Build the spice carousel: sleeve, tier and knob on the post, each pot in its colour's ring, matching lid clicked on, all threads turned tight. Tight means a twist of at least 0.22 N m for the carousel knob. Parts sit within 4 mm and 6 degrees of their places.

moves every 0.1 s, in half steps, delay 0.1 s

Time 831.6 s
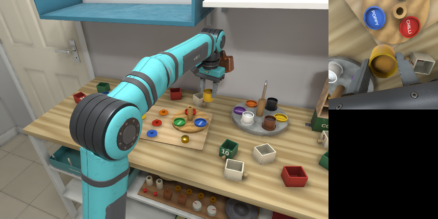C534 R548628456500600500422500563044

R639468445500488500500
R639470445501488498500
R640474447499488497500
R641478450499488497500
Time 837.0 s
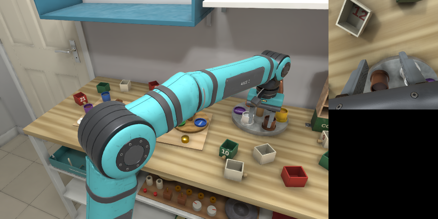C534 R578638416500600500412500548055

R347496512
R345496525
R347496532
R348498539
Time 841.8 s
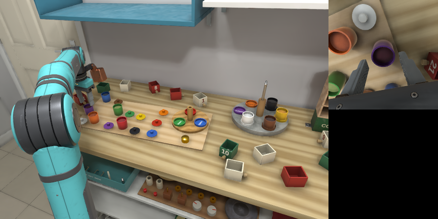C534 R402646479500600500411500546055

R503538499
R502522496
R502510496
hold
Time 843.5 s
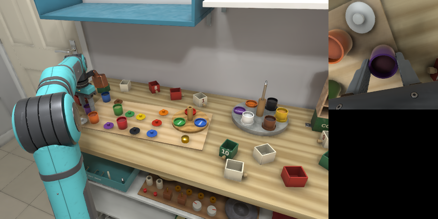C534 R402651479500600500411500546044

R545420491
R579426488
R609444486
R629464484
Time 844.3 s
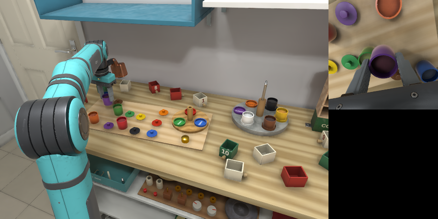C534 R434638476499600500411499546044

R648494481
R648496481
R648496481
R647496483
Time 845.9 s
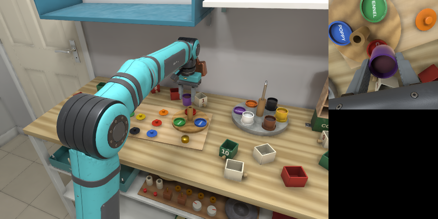C534 R527638466499600500411499546044

R643498486
R645500487
R644498488
R644500488
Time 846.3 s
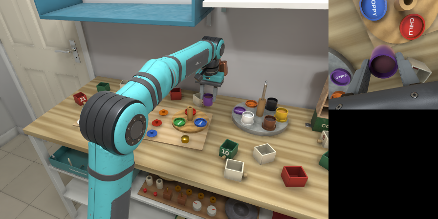C534 R550638464499600500411499546044

R644500488
R638504488
R627510489
R595520491
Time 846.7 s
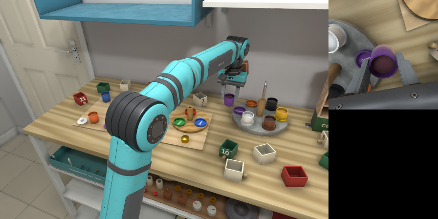C534 R572639463499600500411499546044

R561526494
R532522496
hold
hold
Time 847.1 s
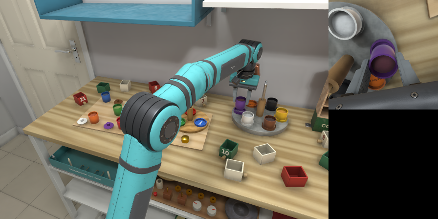C534 R580643462500600500411500546044

hold
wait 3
R494496498
hold
hold
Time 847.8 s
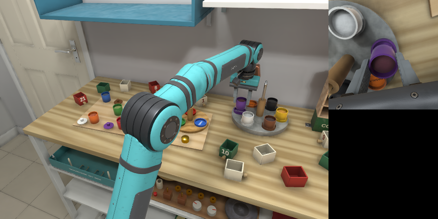C534 R580643462500600500411500546044

hold
R496496498
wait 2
R496504498
R498512499
R499518497
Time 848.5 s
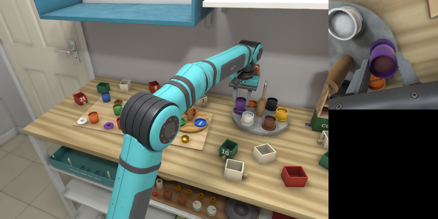C534 R580644462500600500411500546044

R499520497
R497520497
R496516498
R498510499
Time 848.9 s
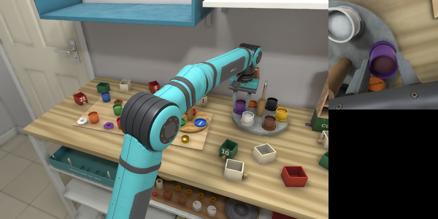C534 R580648462500600500411500546044

hold
hold
hold
R497498497500500500510
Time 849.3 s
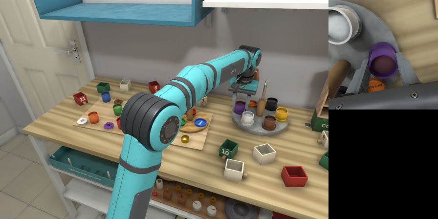C534 R580649462500600500411500546044

hold
hold
R498496499
R498494499
R496480498
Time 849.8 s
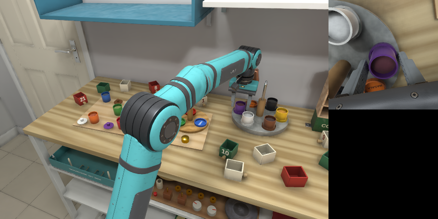C534 R580649462500600500411500546054

R492464499
R475440498
R453426497500502500500
R419432496500504500500
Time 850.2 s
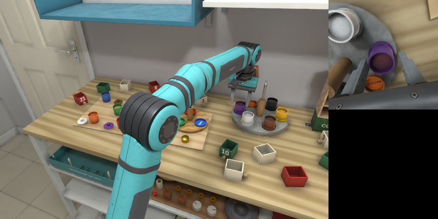C534 R577642462500600500411500546054

R389450494500508500500
R367470495500510500500
R356482494500510500500
R352488495500510500500
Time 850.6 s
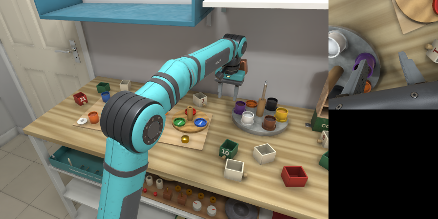C534 R558636462500600500413500550054

R352492495500510500503
R350492494500510500500
R350494494500510500500
R350494494502510501500
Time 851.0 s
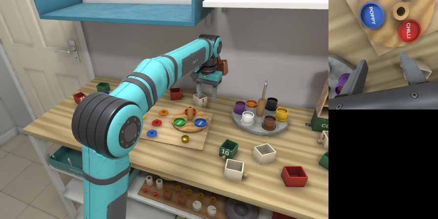C534 R535635461501600500416501554057

R351496497502510501500
R351496497502510501500
R351498497499510502500
R349498496499510502500
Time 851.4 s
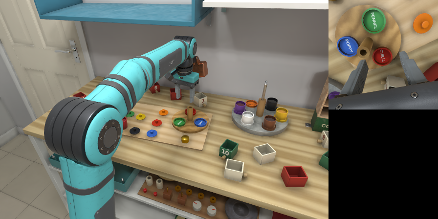C534 R512635461501600500419500559057

R349498496499510502500
R350500498500510500500
R350500498500510500500
R350500498502510501500
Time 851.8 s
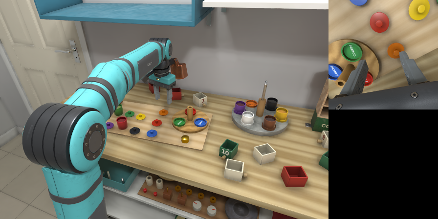C534 R489635461501600500423501563057

R350502498501510503500
R350502498501510503500
R352502499499510502500
R352502499500510500500
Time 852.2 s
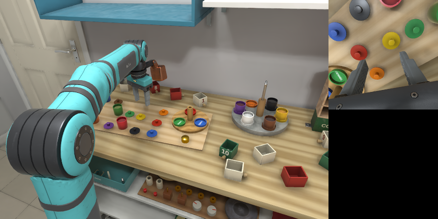C534 R465636461500600500426500568057

R352502499500510500500
R350500498502510501500
R350500498501510503500
R352500499501510503500
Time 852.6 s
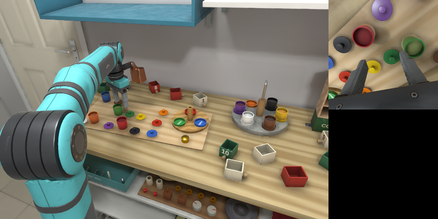C534 R442636461501600500430500572057

R354502500499510502500
R360510501499510502500
R372518499499508502500
R405528498499506502500
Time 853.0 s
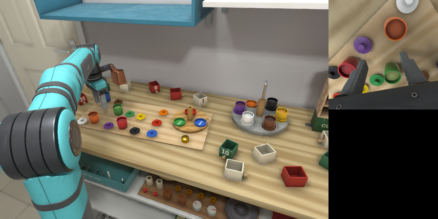C534 R420638461501600500434500575057

R440532498
R470524498
hold
R496504498502502501500
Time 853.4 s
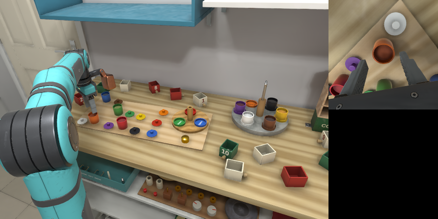C534 R412642461500600500435501576057

hold
hold
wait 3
R503498497
R505498498
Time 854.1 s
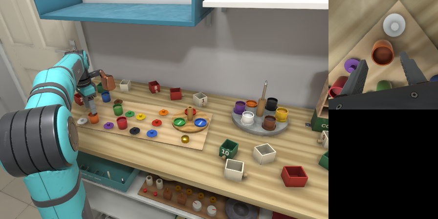C534 R412643461500600500436500577057

hold
hold
hold
R503508499
R503522499
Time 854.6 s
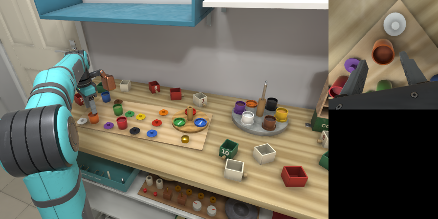C534 R412643461500600500436500577057

R503538499
R501550498
R501548498
R502538496
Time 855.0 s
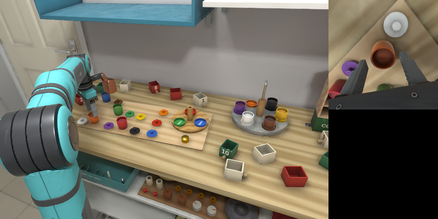C534 R412649461500600500436500577057

R502522496
hold
R501502498
R501500498500500500460
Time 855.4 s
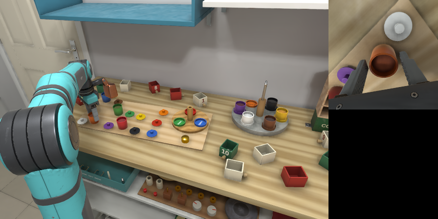C534 R412653461500600500436500577057

R501498498500500500460
R501498498500500500460
R501498498500500500490
R501498498500500500490
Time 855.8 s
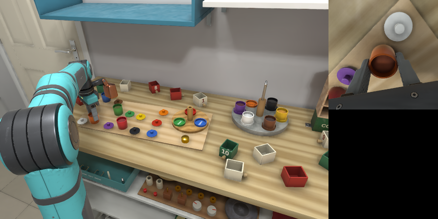C534 R413653461500600500436500577044

R503498499500500500490
hold
hold
R501498498
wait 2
R503482499
R507462499
R522434501
R544416504500502500500
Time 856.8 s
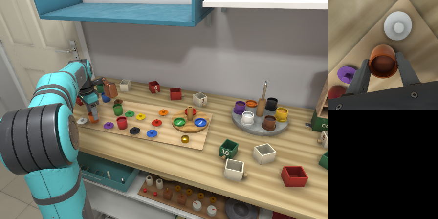C534 R413650461500600500436500577044

R577422509500504500500
R607440514500506500500
R631464515500508500500
R641478517500508500500
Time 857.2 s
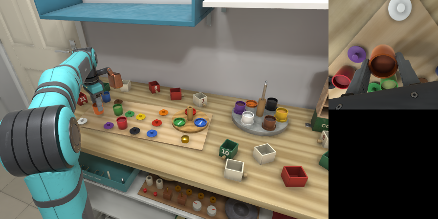C534 R425639463500600500437500578044

R645488517500510500500
R648492516501510498500
R650494517501510498500
R650494517501508498500
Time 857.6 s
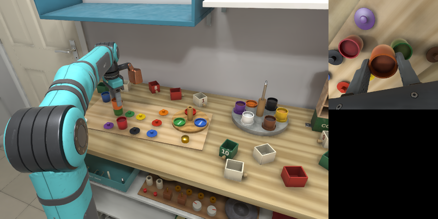C534 R447638466499600500442500581044

R649496514501508498500
R649496512501508498500
R648496510501510498500
R650494506501510498500
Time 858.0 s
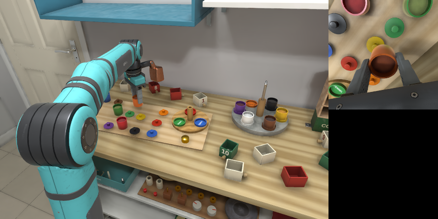C534 R471637469500600500445500584044

R650494502500510500500
R649494497500510500500
R649492493501510498500
R648492486499512497500
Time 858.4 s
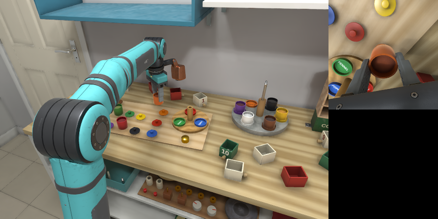C534 R494636469499600500450499587044

R647490483499512497500
R647490478498514499500
R646488476501514498500
R645490473501516498500
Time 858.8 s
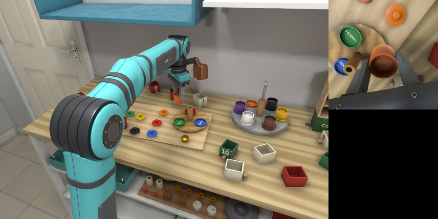C534 R517635467499600500456500590044

R646490476501518498500
R645490482501520498500
R645492497500522500500
R643492512498524499500
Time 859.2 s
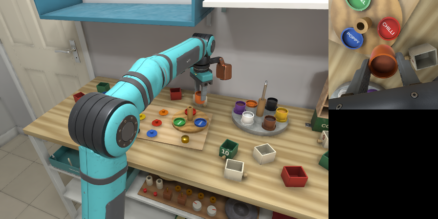C534 R541634464500600500465500594044

R640494528498526499500
R639494541499528497500
R638496544501530498500
R639498543501532498500
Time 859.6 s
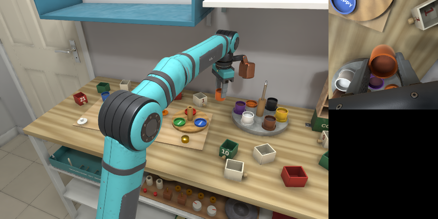C534 R563633469500600500479500598044

R641500533500536500500
R640506524500538500500
R625524513500536500500
R604540506501530498500
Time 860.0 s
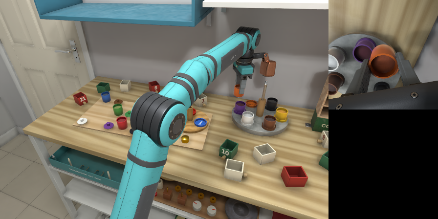C534 R586634474499600500498500600044

R569548502501520498500
R539546500
R518532499
hold
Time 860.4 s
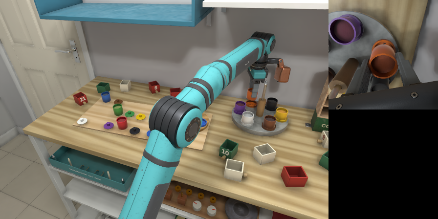C534 R597642475500600500509500600044

hold
hold
hold
hold
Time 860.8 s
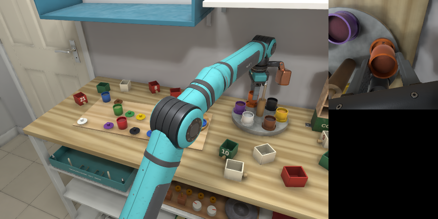C534 R598644475500600500509500600044

hold
R496496498
R494496498
R494494499
R494494498
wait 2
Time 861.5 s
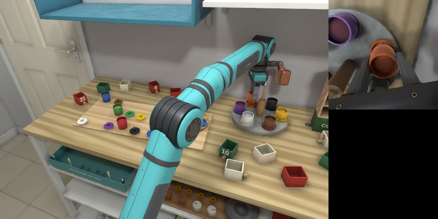C534 R597643475500600500509500600044

hold
R496506498
R497514497
R497520497
R499520497
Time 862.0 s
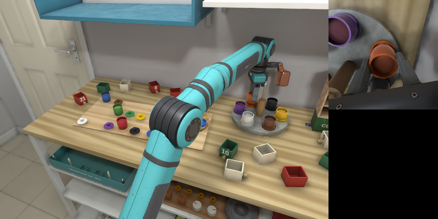C534 R597645475500600500509500600044

R499518497
R498516499
hold
hold
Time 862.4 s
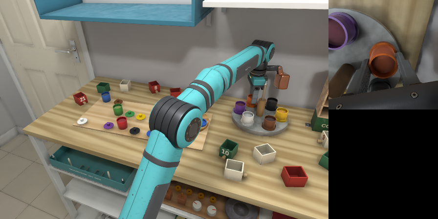C534 R597649475500600500509500600044

hold
hold
R499498497500502500510
hold
hold
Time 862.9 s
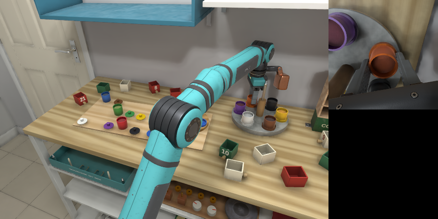C534 R597649475500600500510500600054

hold
R496488498
R494474499
R480456500500498500500
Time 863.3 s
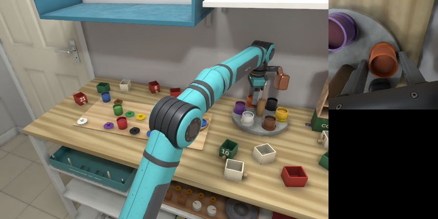C534 R597648475500600500510500599054

R459440504
R429440508
R397452512500498500500
R372468508500496500473
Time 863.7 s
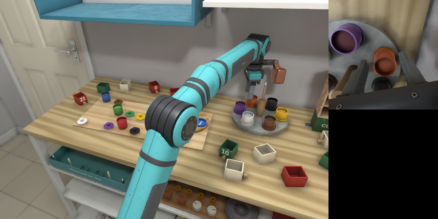C534 R588640476500600500509500600054

R359480498
R356484486
R357486473500498500500
R357488462
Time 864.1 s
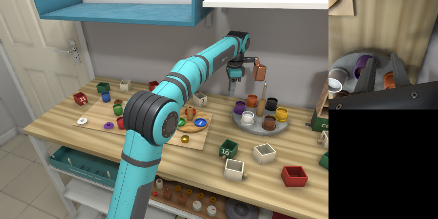C534 R566637475500600500508500600027

R359488454
R361488449
R363488445
R364488441
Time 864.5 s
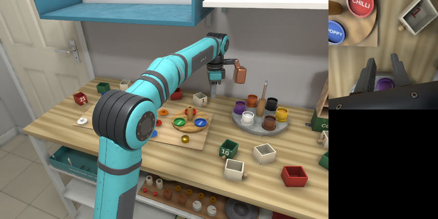C534 R545636468500600500507500600027

R364490441
R363492443
R363494445
R362496447
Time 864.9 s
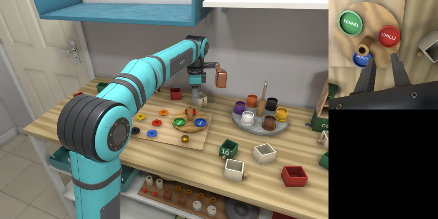C534 R523635459500600500507500600027

R361498449500502500500
R360500450
R360502450
R360504450501502503500
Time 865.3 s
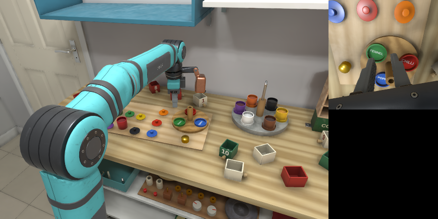C534 R502636452501600500508500600027

R359506452
R361506453
R360508455500502500500
R369514456
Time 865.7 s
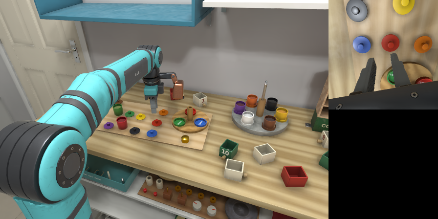C534 R480637444500600500509500600027

R380528461
R407538468
R439544480
R468538488
